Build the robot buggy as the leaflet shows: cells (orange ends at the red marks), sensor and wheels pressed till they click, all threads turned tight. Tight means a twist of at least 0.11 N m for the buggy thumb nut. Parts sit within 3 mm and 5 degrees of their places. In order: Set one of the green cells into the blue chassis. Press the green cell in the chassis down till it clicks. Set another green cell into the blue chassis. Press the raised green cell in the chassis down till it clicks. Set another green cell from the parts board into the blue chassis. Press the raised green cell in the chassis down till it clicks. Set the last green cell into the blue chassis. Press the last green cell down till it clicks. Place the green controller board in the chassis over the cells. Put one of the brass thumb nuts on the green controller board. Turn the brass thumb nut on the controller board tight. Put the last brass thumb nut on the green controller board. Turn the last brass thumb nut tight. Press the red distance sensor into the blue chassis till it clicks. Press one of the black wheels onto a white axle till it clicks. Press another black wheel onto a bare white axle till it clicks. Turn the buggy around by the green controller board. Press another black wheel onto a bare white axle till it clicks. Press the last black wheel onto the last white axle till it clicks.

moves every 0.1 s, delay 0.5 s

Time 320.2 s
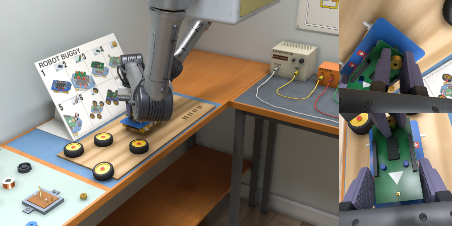C526 R474683639454557432417500556063e542600707 L463683622500600500402500518017e482635543

L500500500500551500500
L500500500500552500500
L500500500500552500500
L500500500500552500500
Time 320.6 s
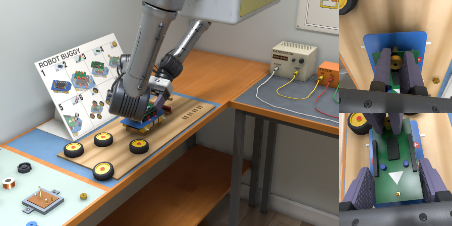C526 R474683640454557432417500556063e542600707 L463683622500600500441500581017e467631541

L500500500500551500500
L500500500500551500500e479486507
L500500499500552500500
L500500499500547500500
